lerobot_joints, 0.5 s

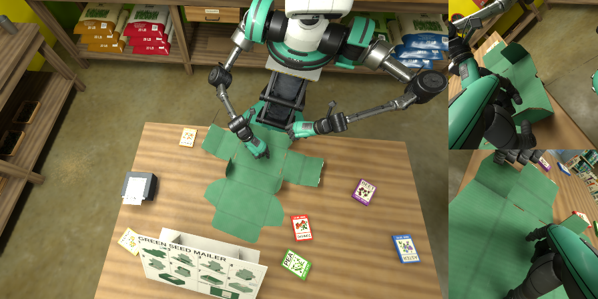R joints 56 24 -42 89 69 -80 -40, 536 -29 794, 0 -1 -100, 16 99 -1, 72, tips 16 -12 123, 16 106 124, 6 43 74, -10 40 66, -21 39 60. L joints 106 66 -105 121 113 -46 -42, 421 112 848, 1 -7 -100, -10 99 -7, 16, tips 17 -25 106, 17 -69 108, 6 -43 74, -10 -40 66, -21 -39 60. Torso joints 181. Base. Camera 975 15 1778, -36 -18 -91, -37 93 -4
{"right_j1.pos": 55.8, "right_j2.pos": 23.5, "right_j3.pos": -42.2, "right_j4.pos": 88.6, "right_j5.pos": 69.1, "right_j6.pos": -79.7, "right_j7.pos": -39.6, "right_grip.pos": 75, "right_thumb_x.pos": 15.6, "right_thumb_y.pos": -12.0, "right_thumb_z.pos": 123.1, "right_index_x.pos": 15.6, "right_index_y.pos": 105.7, "right_index_z.pos": 123.6, "right_middle_x.pos": 6.1, "right_middle_y.pos": 43.4, "right_middle_z.pos": 74.4, "right_ring_x.pos": -9.6, "right_ring_y.pos": 40.2, "right_ring_z.pos": 66.2, "right_little_x.pos": -20.7, "right_little_y.pos": 38.7, "right_little_z.pos": 59.7, "left_j1.pos": 106.5, "left_j2.pos": 66.1, "left_j3.pos": -105.3, "left_j4.pos": 120.8, "left_j5.pos": 112.5, "left_j6.pos": -45.6, "left_j7.pos": -42.3, "left_grip.pos": 17, "left_thumb_x.pos": 17.0, "left_thumb_y.pos": -25.1, "left_thumb_z.pos": 106.3, "left_index_x.pos": 17.0, "left_index_y.pos": -68.7, "left_index_z.pos": 107.8, "left_middle_x.pos": 6.5, "left_middle_y.pos": -43.3, "left_middle_z.pos": 74.1, "left_ring_x.pos": -9.7, "left_ring_y.pos": -40.3, "left_ring_z.pos": 65.6, "left_little_x.pos": -21.3, "left_little_y.pos": -39.2, "left_little_z.pos": 59.9, "t1.pos": 181.4, "forward.pos": 0.0, "left.pos": 0.0, "turn_left.pos": 0.0}

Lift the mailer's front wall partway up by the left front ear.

{"right_j1.pos": 54.7, "right_j2.pos": 23.2, "right_j3.pos": -42.7, "right_j4.pos": 86.9, "right_j5.pos": 68.6, "right_j6.pos": -78.1, "right_j7.pos": -41.3, "right_grip.pos": 74, "right_thumb_x.pos": 15.8, "right_thumb_y.pos": -11.5, "right_thumb_z.pos": 123.4, "right_index_x.pos": 15.6, "right_index_y.pos": 105.0, "right_index_z.pos": 123.9, "right_middle_x.pos": 6.0, "right_middle_y.pos": 43.4, "right_middle_z.pos": 73.8, "right_ring_x.pos": -9.6, "right_ring_y.pos": 40.2, "right_ring_z.pos": 65.9, "right_little_x.pos": -21.3, "right_little_y.pos": 38.6, "right_little_z.pos": 59.7, "left_j1.pos": 106.3, "left_j2.pos": 64.6, "left_j3.pos": -108.8, "left_j4.pos": 120.3, "left_j5.pos": 111.0, "left_j6.pos": -42.0, "left_j7.pos": -42.1, "left_grip.pos": 7, "left_thumb_x.pos": 17.7, "left_thumb_y.pos": -30.9, "left_thumb_z.pos": 106.4, "left_index_x.pos": 18.6, "left_index_y.pos": -60.8, "left_index_z.pos": 107.4, "left_middle_x.pos": 6.5, "left_middle_y.pos": -43.3, "left_middle_z.pos": 74.0, "left_ring_x.pos": -9.7, "left_ring_y.pos": -40.4, "left_ring_z.pos": 65.7, "left_little_x.pos": -21.1, "left_little_y.pos": -39.1, "left_little_z.pos": 60.0, "t1.pos": 180.6, "forward.pos": 0.0, "left.pos": 0.2, "turn_left.pos": 0.0}
